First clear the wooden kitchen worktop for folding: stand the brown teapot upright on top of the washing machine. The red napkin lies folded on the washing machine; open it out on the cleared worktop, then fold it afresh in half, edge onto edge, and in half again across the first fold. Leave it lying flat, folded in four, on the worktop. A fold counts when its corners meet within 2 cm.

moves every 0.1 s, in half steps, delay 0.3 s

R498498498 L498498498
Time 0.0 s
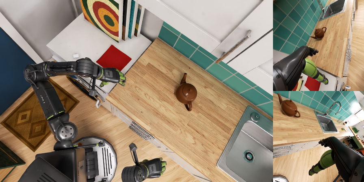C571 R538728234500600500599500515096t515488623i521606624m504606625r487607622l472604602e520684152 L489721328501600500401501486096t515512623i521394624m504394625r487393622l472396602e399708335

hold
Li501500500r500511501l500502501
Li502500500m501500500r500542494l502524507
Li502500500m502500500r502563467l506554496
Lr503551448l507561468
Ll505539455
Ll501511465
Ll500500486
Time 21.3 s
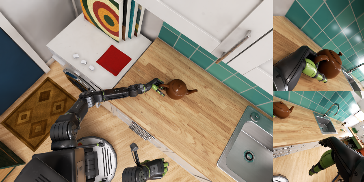C571 R538719234500600500599500515096t515488623i521606624m504606625r487607622l472604602e520675152 L576774345593505465464500407023t513507624i520470583m510469596r490460564l479461559e449772320

L498472494494502484500m500499500
L498470496494502482500m503506488
L498468496494502482500
L498466494494500484500m502505491r500501504
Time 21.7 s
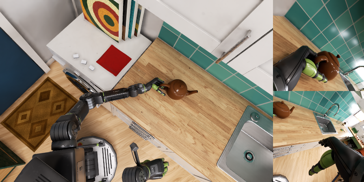C571 R538719234500600500599500515096t515488623i521606624m504606625r487607622l472604602e520675152 L576771345594498465465500406023t513507624i520470585m510469596r490460563l479461559e450774318

L498466494494500484500m502503492
L498470496494502484500m502503492
L498476498494502486500m502503491
L498480498494500490500t498496500
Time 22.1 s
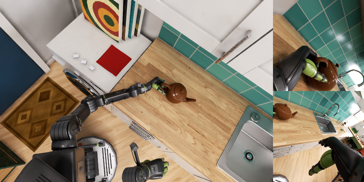C571 R538719234500600500599500515096t515488623i521606624m504606625r487607622l472604602e520675152 L576765345593487465465501406021t513507624i521470585m511472590r490459559l479461559e452778313

Lt496495500m503503491
Lt495494500i500502489m503503491
Lt492500499m503503491
Lt492500498m503503490
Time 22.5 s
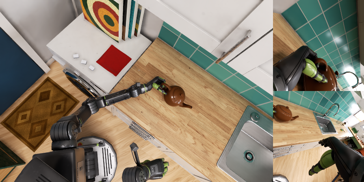C571 R538719234500600500599500515096t515488623i521606624m504606625r487607622l472604602e520675152 L576762345592480465465501407021t513508624i521470587m511473587r490459557l479461559e453779310

L498490498498500494500t494498499
L496486498496500492500
L496478498494498490500t487491501
L492468500490498484500t488491501
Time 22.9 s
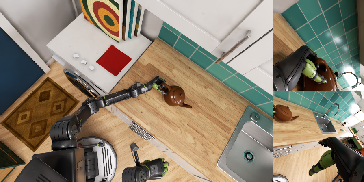C571 R538719234500600500599500515096t515488623i521606624m504606625r487607622l472604602e520675152 L576761345591480465464501407021t510509623i521471587m511474586r490459557l479461559e453779310

L490460502490498480500
L490456502490496476500t492494500
L490456502490496476500t492495500
L490458502490496478500
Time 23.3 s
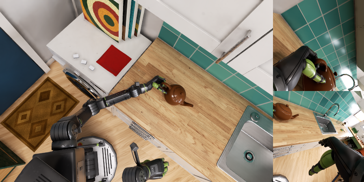C571 R538719234500600500599500515096t515488623i521606624m504606625r487607622l472604602e520675152 L575757346590473467466501406020t507507623i521471588m511474586r490459557l479461559e454780308

L492460502490496480500
L492468500492498482500
L494476498494498486500e520504480
Le514502486
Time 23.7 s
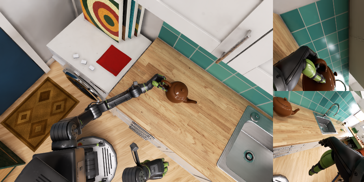C571 R538719234500600500599500515096t515488623i521606624m504606625r487607622l472604602e520675152 L573749347587459471469501405020t507507624i521471588m511474586r490459556l479461559e458782303

L498488496e512500490
Le510500492
Le510500494
L498490496496500494500e510500494
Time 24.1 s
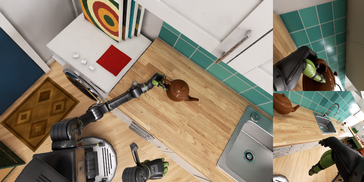C571 R538719234500600500599500515096t515488623i521606624m504606625r487607622l472604602e520675152 L572746348585454473470500405020t507507624i521471588m511474586r490459556l479461559e460783300

Le510500492
Le510500492
hold
hold
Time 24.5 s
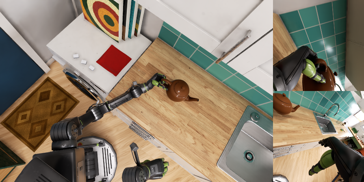C571 R538719234500600500599500515096t515488623i521606624m504606625r487607622l472604602e520675152 L572746348584454473470500405020t507507624i521471588m511474586r490459556l479461559e460783300

L488490502
L476490506496498494500
L458490512496494494500
L444490518496492496500
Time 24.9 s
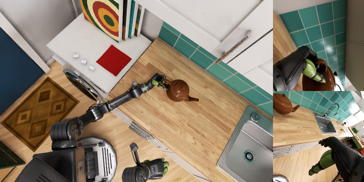C571 R538719234500600500599500515096t515488623i521606624m504606625r487607622l472604602e520675152 L572746348584454473470500405020t507507624i521471588m511474586r490459556l479461559e460783300

L428488527496490496500
L416488531496488494500
L412486533496488494500
L412486533498488494500
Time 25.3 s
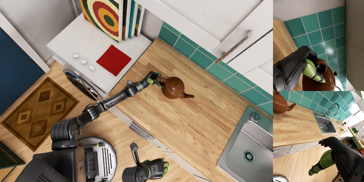C571 R538719234500600500599500515096t515488623i521606624m504606625r487607622l472604602e520675152 L562746352586454477474500403020t507507624i521471588m511474586r490459556l479461559e454785300

L410486533498488494500
L410488533498488494500
L410486533498488494500
L412486533496488492500
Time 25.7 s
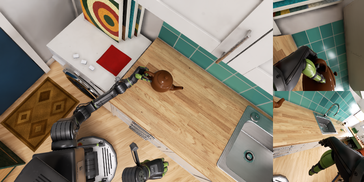C571 R538719234500600500599500515096t515488623i521606624m504606625r487607622l472604602e520675152 L543745360587454485484500401020t507507624i521471588m511474586r490459556l479461559e440787300

L412488535496486492500
L410488535498486494500
L410490535498486494500
L412490535498488494500
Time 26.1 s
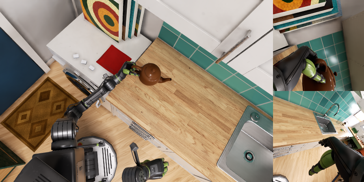C571 R538719234500600500599500515096t515488623i521606624m504606625r487607622l472604602e520675152 L524744369588453494493499400020t507507624i521471588m511474586r490459556l479461559e427787299

L414492537498486494500
L414492539498484492500
L416496541498484492500e484500488
L416498543498482494500e488500490
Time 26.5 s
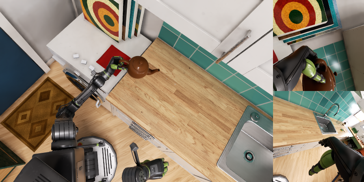C571 R538719234500600500599500515096t515488623i521606624m504606625r487607622l472604602e520675152 L504744378589454503503500400020t507507624i521471588m511474586r490459556l479461559e415786297

L416500543498482494500e492500490
L418500543498482494500e496500494
L418500545498482494500e498500498
L418498543500482494500e500500502
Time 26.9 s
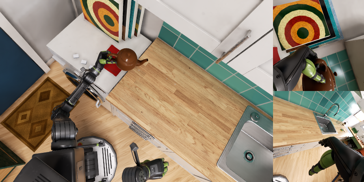C571 R538719234500600500599500515096t515488623i521606624m504606625r487607622l472604602e520675152 L485745388588454515516500401020t507507624i521471588m511474586r490459556l479461559e408784296

L418498543500482492500e502500504
L418498545498482492500e504498508
L418500545498482494500e506496512
L420502545500482494500e508496516
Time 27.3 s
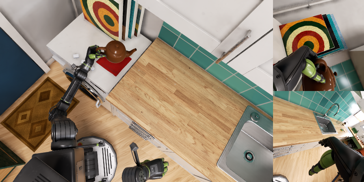C571 R538719234500600500599500515096t515488623i521606624m504606625r487607622l472604602e520675152 L467747399585454526529500404020t507507624i521471588m511474586r490459556l479461559e405783295

L422504545500484494500e512496522
L422506547500484494500e514494526
L422508547500482492500e514492532
L424508549500482492500e516488536
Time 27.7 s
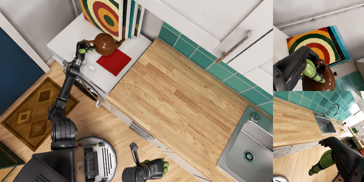C571 R538719234500600500599500515096t515488623i521606624m504606625r487607622l472604602e520675152 L449749410581454537542499409020t507507624i521471588m511474586r490459556l479461559e404781297

L426508549500484494500e518484542
L426510549500484494500e518480548
L424510549500482494500e516476554
L426508547502482494500
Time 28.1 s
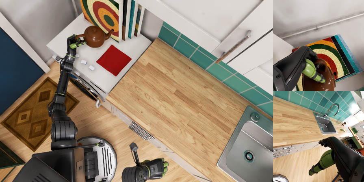C571 R538719234500600500599500515096t515488623i521606624m504606625r487607622l472604602e520675152 L432753422575454547553499415020t507507624i521471588m511474586r490459556l479461559e405779303

L434510541500484496500
L444514536498488496500
L458518526498490498500
L472520516496492500500
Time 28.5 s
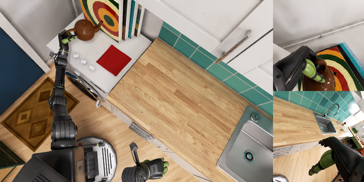C571 R537719234500600500599500515096t515488623i521606624m504606625r487607622l472604602e520675152 L415757434569455556563499422020t507507624i521471588m511474586r490459556l479461559e407773313

L484526506494496502500
L494528498494498504500
L500530494492500504500
L500530494492500504500
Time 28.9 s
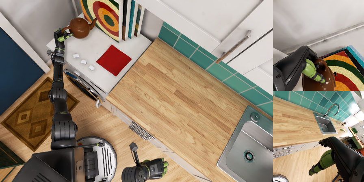C571 R537719234500600500599500515096t515488623i521606624m504606625r487607622l472604602e520675152 L406764440567460563568499427020t507507624i521471588m511474586r490459556l479461559e408765322

L500526494492500504500
L502522494492500504500
L502518492492500504500
L500514492492500504500
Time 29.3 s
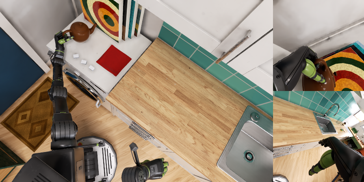C571 R537719234500600500599500515096t515488623i521606624m504606625r487607622l472604602e520675152 L406774441569469566569499427020t507507624i521471588m511474586r490459556l479461559e409762324

L500512492492500506500
L500514494492500508500
L500518494490500508500
L500520496488500512500t487496499
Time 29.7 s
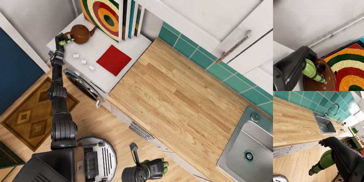C571 R537719234500600500599500515096t515488623i521606624m504606625r487607622l472604602e520675152 L406779441571479567568498427019t509507624i521471587m512474586r490458557l479461559e408762324

L498524496486498514500t484497498
L500524498486498514500t481496498i500501492
L498524498488498514500t479495498
L498520498490498514500t481492498i499501492m502503493
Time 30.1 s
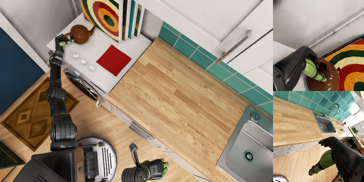C571 R537719233500600500599500515096t515488623i521606624m504606625r487607622l472604602e520675152 L406783440573489567568497426019t515506624i521471584m512474585r489460559l479461559e406762323

L498512498494498512500
L500506498496498508500t497492501
Lt500494501
Lt501496502
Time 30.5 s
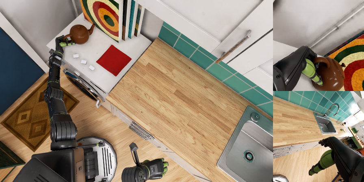C571 R537719234500600500599500515096t515488623i521606624m504606625r487607622l472604602e520675152 L406788440574500567567497426020t496509621i522472581m512474583r489460560l479461559e403763321

Lt502496501m502502496
hold
L500498496504498504500t501497501i499500496m501501497r501500503
Lt500499501i500500499m500501499r500500502
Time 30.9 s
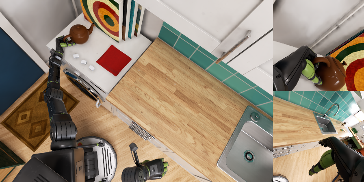C571 R537719234500600500599500515096t515488623i521606624m504606625r487607622l472604602e520675152 L406788440573503568568498427019t496507621i522472581m512475582r489460560l479461559e402763321

L498496496t499501500i500499501m500499500r500500501
L496494494t499503499i500498503m500497501
L494496492t499504498i500497503m499496501
L494496490t509504501i498476533m491468528r501500503
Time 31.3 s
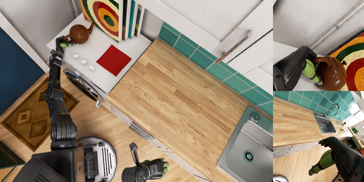C571 R537719234500600500599500515096t515488623i521606624m504606625r487607622l472604602e520675152 L406789440573503568568500427020t497508621i522472580m512475584r489460560l479461559e403763321

L494494490t513502502i499458541m491438537
L494494492t513501502i500455534m497421528r501500503
L496496492t510498502i503460513m501461511r501500504
L498496492t506496502i502477503m504488502r500500504
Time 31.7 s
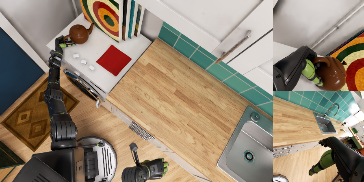C571 R537719234500600500599500515096t515488623i521606624m504606625r487607622l472604602e520675152 L404789439573503569569500427038t501513621i521461603m506458603r490460562l479461559e402764320

L496496492t504493502i502484500m502505502r500500504
L496494494t502491501i501491500r500500503
L496494494m500500501
hold
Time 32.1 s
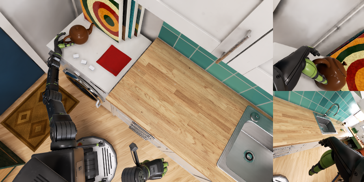C571 R537719234500600500599500515096t515488623i521606624m504606625r487607622l472604602e520675152 L403789438573503569569500427087t513510624i523412626m505404624r490460566l479461559e401764318

L498496498i500499500
hold
L500498500r500500499
L498498500
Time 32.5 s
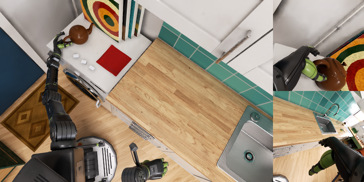C571 R537719234500600500599500515096t515488623i521606624m504606625r487607622l472604602e520675152 L402788437573503568569500427083t515502624i523405626m506404625r490460568l479461559e400764317

Lr499500499
L498496500r499500499
Lr500500499
L498496498
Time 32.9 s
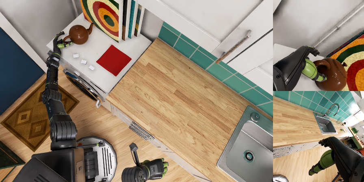C571 R537719234500600500599500515096t515488623i521606624m504606625r487607622l472604602e520675152 L402789438573503569569500427083t515502624i523404626m506404626r490460568l479461559e400763319

L498498498
hold
L500496498
hold
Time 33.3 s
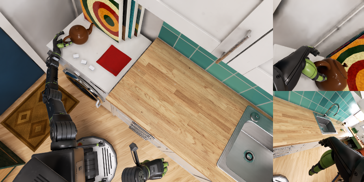C571 R537719234500600500599500515096t515488623i521606624m504606625r487607622l472604602e520675152 L401789438573503568569500427083t515502624i523404626m506404626r490460567l479461559e401763320

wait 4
L504496496
hold
hold
hold
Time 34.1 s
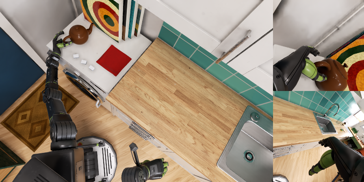C571 R537719234500600500599500515096t515488623i521606624m504606625r487607622l472604602e520675152 L401789439573503569569500427083t515502624i523404626m506404626r490460567l479461559e401762320

L496492490
L490488482
L482484470
L478480462
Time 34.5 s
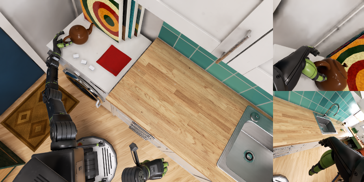C571 R537719234500600500599500515096t515488623i521606624m504606625r487607622l472604602e520675152 L401788439573503569569500427083t515502624i523404626m506404626r490460567l479461559e401762320

L470474458
L466470460
L470472466e468498466
L478478474
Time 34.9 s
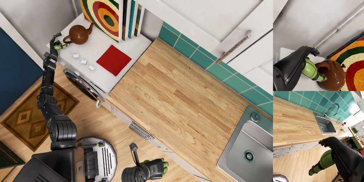C571 R537719234500600500599500515096t515488623i521606624m504606625r487607622l472604602e520675152 L397785432573503569569500427083t515502624i523404626m506404626r490460567l479461559e393765312

L488486486
hold
hold
hold
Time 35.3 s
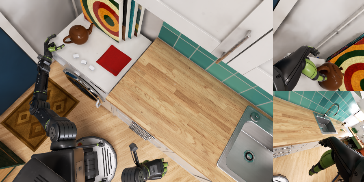C571 R537719234500600500599500515096t515488623i521606624m504606625r487607622l472604602e520675152 L391780426573503569569500427083t515502624i523404626m506404626r490460567l479461559e385765303

hold
hold
L504486488496502504500t500487500i500511500m500511500
L510472476492504510500
L516454460488508516500t500488500i500511500m500512500
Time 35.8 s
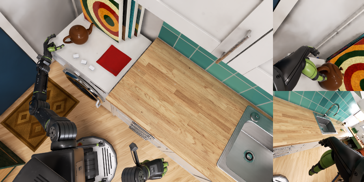C571 R537719234500600500599500515096t515488623i521606624m504606625r487607622l472604602e520675152 L391780426573503569569500427083t515502624i523404626m506404626r490460567l479461559e385764303

L526440448484510520500t500489500i500511500m501512500
L532448452486510520500t500489500i500511500m501512500
L524472472492508512500t500490500i500512500m500513500
L512490492t500491500i500513500m500513500
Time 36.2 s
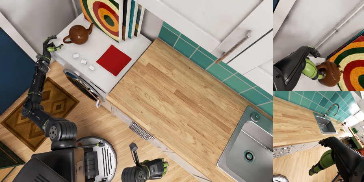C571 R537719234500600500599500515096t515488623i521606624m504606625r487607622l472604602e520675152 L393775421574512566566501425060t515490624i523415626m506415626r490460567l479461559e376758297

Lt500491500i500508500m500506500
L502498500500502500500t500492500i500506500m500506500
Lt500496499i500504499m500505499r500500499
Lt500499500i500502500m500502500
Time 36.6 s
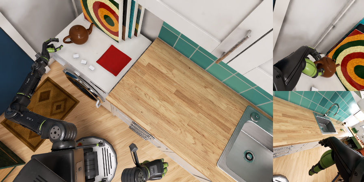C571 R537719233500600500599500515096t515488623i521606624m504606625r487607622l472604602e520675152 L397769414576524561562501422032t515478624i523430626m506431626r490460567l479461559e367744292

Lt501493498i500505499m500504498
L504496500t502481494i499509497m499508496r500500497l500499498
L510498502502500502500t500496499i500503499m500502499r500500499l500499500
L514498504504500504500t499506502i500496501m500496502r500500501l500500501
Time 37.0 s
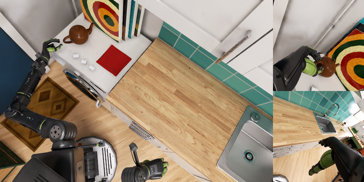C571 R537719234500600500599500515096t515488623i521606624m504606625r487607622l472604602e520675152 L397769414576524560562501421019t515471624i523437625m506438625r490460566l479461559e367744293

L518498506506498504500
L522496508506498504500
L528496510508498506500m500499500
L532494512510496508500
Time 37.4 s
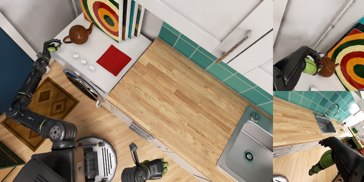C571 R537719234500600500599500515096t515488623i521606624m504606625r487607622l472604602e520675152 L399769415576524560562503421008t516464622i523441624m506440624r490460565l479461559e367746293

L536492514510496508500
L538490516510496510500
L540488516510494510500e534542516
L540484516512492512500
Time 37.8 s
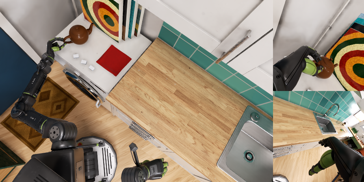C571 R537719234500600500599500515096t515488623i521606624m504606625r487607622l472604602e520675152 L404769417574524564563511423018t515470624i523437625m506437625r490460566l479461560e371752295

L540482518512490512500
L542476518510490512500e550542520
L542472518510488512500
L538470518510486514500e560542522
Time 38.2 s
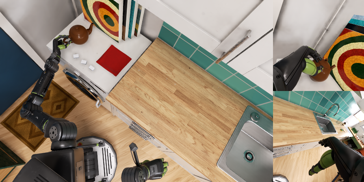C571 R537719234500600500599500515096t515488623i521606624m504606625r487607622l472604602e520675152 L412767422569524569565522427018t515470624i523437625m506437625r490460566l479461560e378760297

L534466518508484514500e564540524
L530462516506484512500e570536525
L526462514502482512500e576532525
L520460512500480514500e580528525
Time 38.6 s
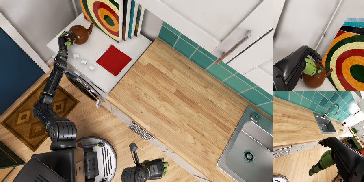C571 R537719234500600500599500515096t515488623i521606624m504606625r487607622l472604602e520675152 L421761426559525577569534436018t515470624i523437625m506437625r490460566l479461560e390770302

L512458508498480514500e582522527
L506460504494480512500e584516527
L500464502490480510500e588508529
L496466500486482510500e590500529
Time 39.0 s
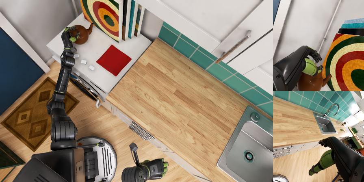C571 R537719234500600500599500515096t515488623i521606624m504606625r487607622l472604602e520675152 L426753430545528585573542447018t515470624i523437625m506437625r490460566l479461560e406777307

L492472496484484508500e588492529
L488478490480486506500e586486529
L484482486476488504500e586478529
L482490482474490504500e584470529
